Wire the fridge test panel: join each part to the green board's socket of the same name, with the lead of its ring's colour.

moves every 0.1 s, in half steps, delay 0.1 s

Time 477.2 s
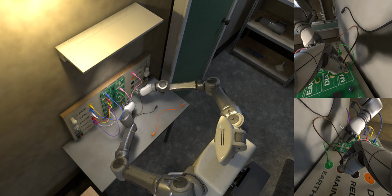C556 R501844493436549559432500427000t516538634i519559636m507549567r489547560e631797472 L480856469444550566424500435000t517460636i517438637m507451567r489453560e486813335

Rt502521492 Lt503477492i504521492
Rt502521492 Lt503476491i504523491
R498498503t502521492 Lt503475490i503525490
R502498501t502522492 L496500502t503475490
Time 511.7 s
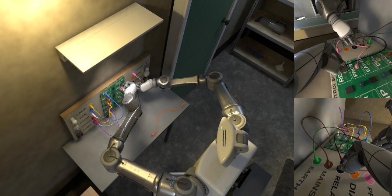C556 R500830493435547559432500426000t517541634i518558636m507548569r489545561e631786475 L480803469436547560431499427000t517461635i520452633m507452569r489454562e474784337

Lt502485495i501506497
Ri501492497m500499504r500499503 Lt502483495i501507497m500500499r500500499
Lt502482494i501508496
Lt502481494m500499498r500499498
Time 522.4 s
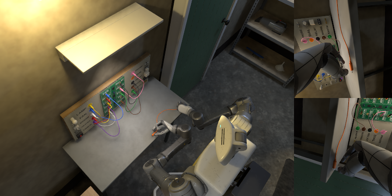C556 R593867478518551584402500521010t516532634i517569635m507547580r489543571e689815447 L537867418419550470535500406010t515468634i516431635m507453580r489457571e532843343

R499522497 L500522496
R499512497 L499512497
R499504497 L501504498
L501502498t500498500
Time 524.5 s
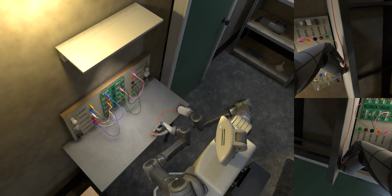C556 R593871478518551584402500520000t517540634i518562636m507547575r489544567e689817446 L537871417419551470535500406000t517462634i518439633m507451568r489453560e531843343

R500456496t501514495i501486495m500500497r500501497 L500458496t500492498i501505499e501498503
R498448496500498500500t501509497i500491497m500500497r500501497 L499448497t500494498i500503499e511504497
R495444497501496503500t501509497m500500497r500501497 L498444499503504499500t500493498i500505498e513508494
R487444495500492504500t501510497m500500497 L495444501504510500500t500493498e503508488
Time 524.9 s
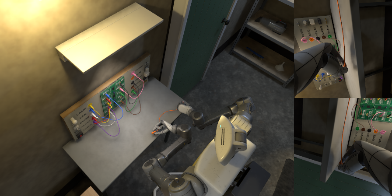C556 R593864478517551584402500520000t517539634i517562636m507547571r489544563e690813447 L537864417419551470535500406001t517462634i518438634m507451568r489453560e531843343

R477446491499488506500m500501498r500501499 L487448502509514501500t500491497i501508498e490506485
R465454488498480511500 L482456503512520500500t500489496i501509497e470500480
R457462486499476513500m500501499r499502499 L475462506513526501500t501487495i502511496
R452468483498472515500t502512497i502490497 L473466507516530500500t500489497i501509497
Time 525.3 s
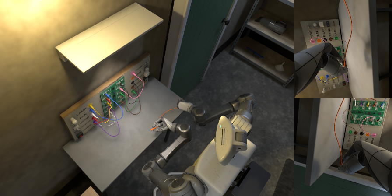C556 R587853477506553585401495510000t516538635i517562636m507548568r489545561e691807451 L535853419417553482524505403001t517462634i517438634m507451567r489453560e529844339

R449470484497470517500t502514496i502488496 L472470509517532499500t500491498i501507498
R449470484496468519500t502516495i502486495 L472472509517534499500t500493498i501505498
R448472485496468519500t502517494i502484494e500478512 L472472509517534499500t500491497i501507497
R448472485497468517500t502519493i503482493 L470472508517534499500t500489496i501509496
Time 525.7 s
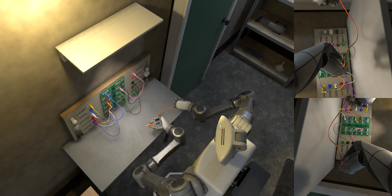C556 R575846473482554582402483489000t517539635i517562636m507549568r488547560e692803453 L529846423417555508501517401001t517462634i517438634m507451567r489453560e515842331

R446472484495468516500t503521492i504480492 L467472508518534497500t501487495i502511496
R445474486494468518500t503521492 L467472508518534497500t500485495i502513496e425462450
R445472486496468519500t502520492 L469472509519532500500t501484494i503514495e427456451
R447472487496468519500t502520492 L469474509519532500500t501484494
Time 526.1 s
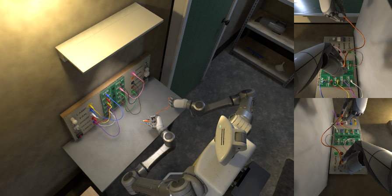C556 R563841470457553573410471468000t517540634i520562636m507549568r488547560e691802454 L522840426423553536477529407000t517461633i518438634m507451567r489453560e499835320

R447474487496466519500 L466474510518534497500t501483494i503515494
R448476485497468517500 L465472512518534497500t501483494
R447476487497470517500 L465472512518534497500t501483494
R446474489497468517500 L465474512518534497500t501483494i501515494
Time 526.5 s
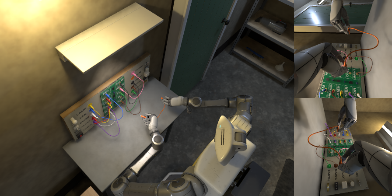C556 R550835467434547559425459449000t517540634i521562636m507549568r488547560e687814449 L516834430436547560456541420000t517461633i519439634m507451567r489453560e486826309

R451476489495470516500 L466478510517532499500t501483494
R470484491497482510500 L479486504510520499500t501483494
R490492494500494504500 Lt501483494
Rt504517494i499482493 L500498500t501486495i501512495
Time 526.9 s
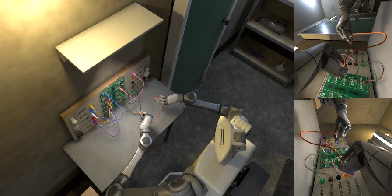C556 R540830465420541543440450437000t517540634i521562636m507549568r488547560e677832440 L511829433451541577441549436000t517461633i518439634m507451567r489453560e482822301

Rt504511497i498488496 Lt500492498i500507498
Rt504509497i499490496 Lt500494499i500505499
Rt504509497i501491497
Rt504510497 Lt501492498i501506498
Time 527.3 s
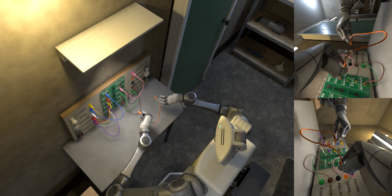C556 R540830464419540543441450437000t517539635i517562636m507549568r488547560e676832439 L511829433451541577441550436001t517462634i517438634m507451567r489453560e482823300

Rt504511497 Lt501492498i501507498
R498492499506498494500t504511497 L498506499497504505500
R492480505515494486500t504511497 L495520501486506515500
R488470509522492478500t504512497i501490497 L490528506476508521500
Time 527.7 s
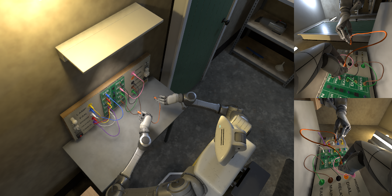C556 R539830465420541543441452436000t517539634i517562636m507549568r488547560e676830442 L510830433451541577440548436001t516462634i517438635m507451567r489453560e482822300

R488468512526490476500t504511497 L488532509473508521500t500490497i501508497e453420540
R490468513526490476500t505513496i502488496 L489532507475508522500t501488496i502510496e461422542
R488468512523490477500t505515495i503486495 L490530506475508522500t501486496i502512496
R484468516522492478500t505517494i503484494 L482526510476508521500t501484495i502513495
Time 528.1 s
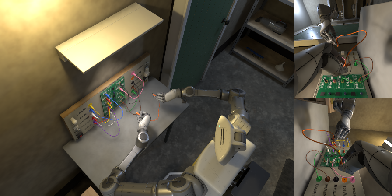C556 R537824468424546546439475425000t517539635i517562636m507549568r488547560e675804461 L508838435448546572430526434000t517462634i517439634m507451567r489453560e473808308

R474472524518492481500t505519493i503482493 L472520520480506518500t501483494i502515494
R457476537514494485500t505521492i503480492 L461514535483506513500t501481493i503517493
R442480549511496490500t505520492 L447506550488504509500t501481493
R435482554506496494500t505520492 L437498558492502505500t501482493
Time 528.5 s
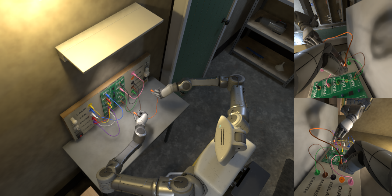C556 R531818474428549550441494420000t517540634i518562636m507549568r488547560e665785472 L502843440445549568424506435000t517461634i517439634m507451567r489453560e470795317

R434486556503498495500t505520492 L436496560496502502500t501482493i503517493
R437488551504500498500t505520492i501479491 L441494556t501482493
R443490545503500499500t506520492 L446496552499500502500t501482493
R448494536t506520492 L458496547t501482493
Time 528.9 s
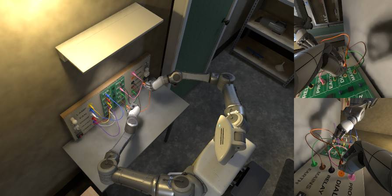C556 R516816487429550550442499418000t517540634i519562636m507549568r488547560e650788474 L488843454445550567423501436000t517461634i517439634m507451567r489453560e471792325

R453496523t506520492i504481492 L473494542t502481493i503516494
R461498507t506520492 L487496534t502481493
R467496492t505517494i502484494 L503498530t502483494i503515495
R478496487t506515495i500485494 L509496520t501489496i501509497
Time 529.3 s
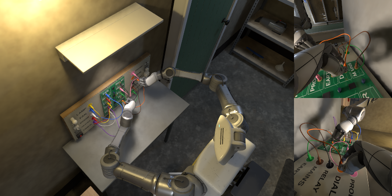C556 R506816493429550550443500418000t517540634i520562636m507549568r488547560e638790474 L481843464445550567423500436000t517461634i518439635m507451567r489453560e474792333

Rt505509498i499490497 L508496507t501491498i500506498
Rt505509497i501491497 Lt501491498i500507498
Rt505510497 Lt501491498
Rt505510497 Lt501490497
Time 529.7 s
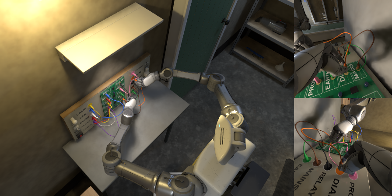C556 R503815492429550550442500418000t517539634i517562636m507549567r488547560e636789474 L482843467444550566423500436000t517461634i517438635m507451567r489453560e475792336

Rt505510497
Rt505510497
R500498496t505510497
Rt505510497
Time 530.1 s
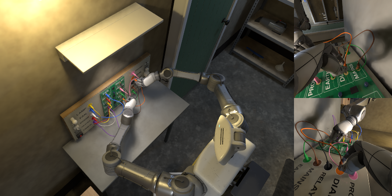C556 R503815492429550550442500418000t517539634i517562636m507549567r488547560e636790474 L482843467444550567423500436000t517461634i517438635m507451567r489453560e475792336

Rt505510497
Rt505510497
Rt505510497
Rt505510497
R498498499500498500500t505510497 L497498501500502500500
R495498504502498501500t505510497 L493498503
R492498505502498501500t505510497 L491498504499502502500
R492496505t505510497 L491496504
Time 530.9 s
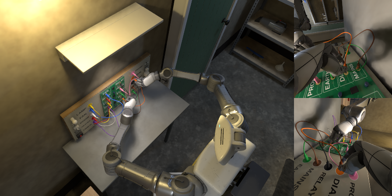C556 R502816492428549549443500418000t517539634i517562636m507549567r488547560e635790474 L481843467445550567423500436000t517461634i517438635m507451567r489453560e475792336

R492496502t504510497 L492496505
R493496503t504510497 L493498503
Rt501509497i502489496
Rt501510497i502488496 Lt501489497i502510497
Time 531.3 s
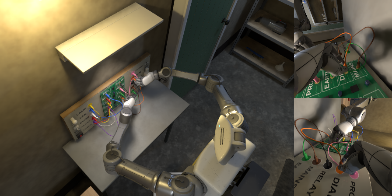C556 R501815494428549549444500417000t517539634i517562636m507549567r488547560e633791473 L480843469445550567422499437000t517460634i517438635m507451567r489453560e476792337

Rt501513496i502487495 Lt501488496i502512496
Rt501511497i502489497 L498498499t501486495i502514495
R498498499t501513496i502487496 Lt501484494i502516494
Rt501515495i502485495 L498498499t502482493i503518493
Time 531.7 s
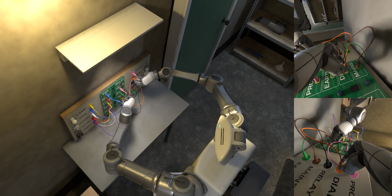C556 R501815494428549549444500417000t517539634i517561635m507549567r488547560e633791473 L480843469445550567422499437000t517460634i517438635m507451567r489453560e476792337

Rt502517494i503483493 Lt502480493i504520492
Rt502519493i503481492 Lt502481493
R497498501t502521492i504479491 L497498501t502481493
R493498503t502521492i504480492 L493498503t502481493
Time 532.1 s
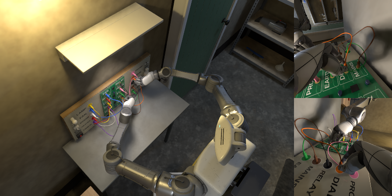C556 R501815494428549549444500417000t517539634i517560635m507549567r488547560e633791473 L480843469445550567422499437000t517459634i520438636m507451567r489453560e476792337

R489498507t502521493 L490498508t502481493
R488500509t502521492 L488500509t502481493
R486500508t502520492 L488500509t502481493
Rt502520493 L489500507501500498500t502481493
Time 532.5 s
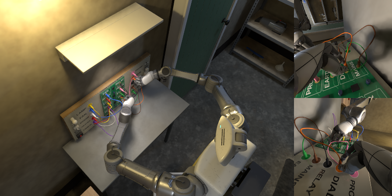C556 R500815495428549549444500417000t517540634i523561636m507549567r488547559e631792473 L479842470445550567422499437000t517459634i520438636m507451567r489453560e477792338

Rt501518493i497480491m500500501r500499502 L490500506t501483493i500518492m500500501
R493502503t500509497i496488495m500499505r501498505 L493500503t500492497i499511496m500501505r500502505
R495502501t500498499i497501498m500498508r501498507 Lt499503500i498500499m500501509r500503508
R495500501t499494500i499507500r500498511 L495500501t499507500i499494500m499501510r500502507
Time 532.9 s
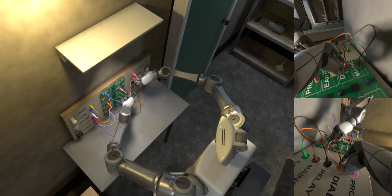C556 R500815495428548549444500417000t517540634i517561636m507548569r489546560e631792473 L479842470445549568422500437000t517459634i518438635m507452569r490454560e477794338

Rt499494500i499508500r500499510 Lt499507500i499494500r500501508
Rt499494501m499500502r500499509 Lt499506500i499494500m500501504r499500509
Rt500498500i500502500m499500502r500500507 L497496501t499502500i499498500m500500502r499500509
Rm500500502r500500505 Lr499499507
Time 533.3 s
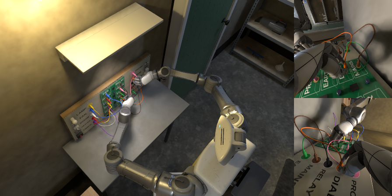C556 R499816495428548549444500417008t516533634i517568635m507547576r489543571e631792473 L478843470445549568422500437008t516467634i517432635m507453579r489457569e477794338

Rt500501500m500500502
Ri499499500m500500502r500501501 Lr500499503
Rm500500502 Li500501500r501499502
R503492490502506501500r500501499 Lr501499501
